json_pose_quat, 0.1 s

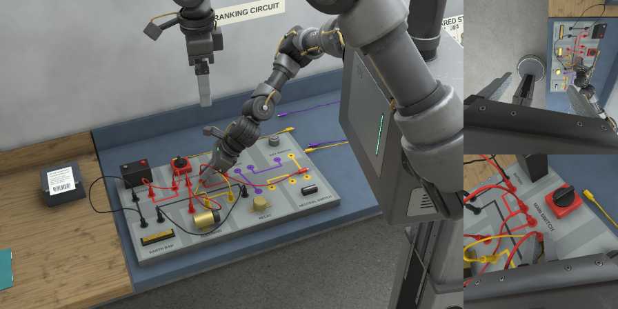R 468 -419 60, 64 -7 -76, -12 -99 0, 13. L 450 -79 590, 0 0 -100, 0 -100 0, 110. Base. Camera 470 828 1135, -6 -78 -63, -99 12 -5
{"right": {"position": [0.468, -0.419, 0.060], "rotation": [0.018, 0.937, -0.055, 0.344], "gripper": 0.013}, "left": {"position": [0.450, -0.079, 0.590], "rotation": [0.002, -1.000, -0.002, 0.001], "gripper": 0.110}, "base": [0.000, 0.000, 0.000]}

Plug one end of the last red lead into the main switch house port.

{"right": {"position": [0.468, -0.419, 0.054], "rotation": [0.019, 0.937, -0.054, 0.344], "gripper": 0.000}, "left": {"position": [0.450, -0.080, 0.590]}}
